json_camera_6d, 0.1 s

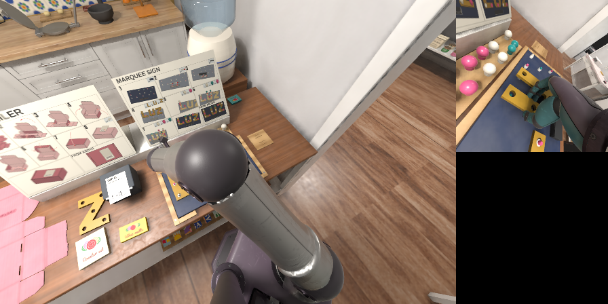R -118 71 738, 1 51 86, 88 -41 23, 28, tips 16 24 124, 24 68 126, 6 68 125, -10 43 56, -22 42 51. Base. Camera 717, 0 -51 -86
{"arm": {"position": [-0.118, 0.071, 0.738], "rotation": [-0.469, -0.758, 0.452, 0.883, -0.410, 0.228], "gripper": 0.028, "thumb": [0.016, 0.024, 0.124], "index": [0.024, 0.068, 0.126], "middle": [0.006, 0.068, 0.125], "ring": [-0.010, 0.043, 0.056], "little": [-0.022, 0.042, 0.051]}, "base": [0.000, 0.000, 0.000]}

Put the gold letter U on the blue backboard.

{"arm": {"position": [-0.118, 0.074, 0.744], "rotation": [-0.462, -0.764, 0.451, 0.887, -0.407, 0.220], "gripper": 0.013, "thumb": [0.019, 0.049, 0.117], "index": [0.022, 0.055, 0.122], "middle": [0.006, 0.056, 0.121], "ring": [-0.010, 0.043, 0.056], "little": [-0.021, 0.041, 0.051]}, "base": [0.000, 0.000, 0.000]}
